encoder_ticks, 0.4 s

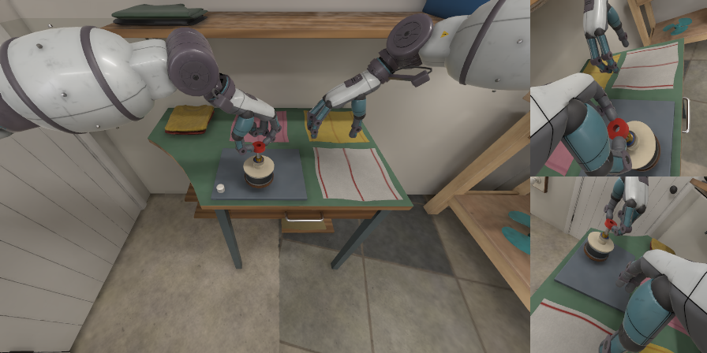R joints -33 128 63 96 -46 56 122, 745 -207 896, -1 0 -100, 9 100 0, 96, tips 21 -1 153, 34 116 155, 9 116 155. L joints 123 46 -83 119 80 -61 23, 664 20 898, -5 -1 -100, -61 79 2, 17, tips 24 -32 133, 26 -83 135, 9 -55 81. Torso joints 289. Base. Head 0 48. Camera 254 0 1236, 67 0 -74, 0 -100 0
1675,3500,2760,3139,1519,2684,3434,96,21,-1,153,34,116,155,9,116,155,3446,2577,1101,3397,2958,1356,2305,17,24,-32,133,26,-83,135,9,-55,81,289,0,0,2048,2049,2594

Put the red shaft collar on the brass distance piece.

1675,3500,2760,3139,1519,2684,3434,96,21,-1,153,34,116,155,9,117,155,3436,2580,1098,3400,2943,1363,2304,13,24,-33,132,26,-79,134,9,-54,81,289,0,0,2048,2047,2594
